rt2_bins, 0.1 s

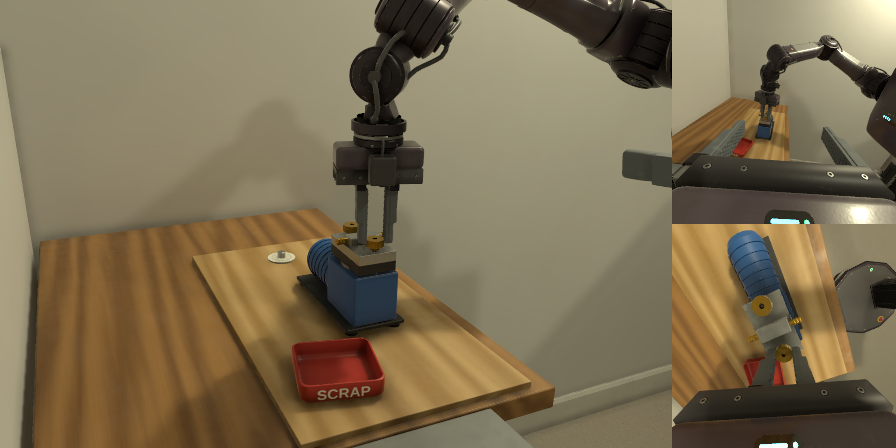R 572 -208 152, 0 0 -100, -94 34 0, 23. L 512 174 334, -3 -99 -10, -100 2 7, 110. Base. Camera 963 470 434, -42 -85 -33, -90 44 1

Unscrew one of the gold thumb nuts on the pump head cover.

0 128 128 128 128 128 173 216 128 128 128 128 128 128 0 128 128 128
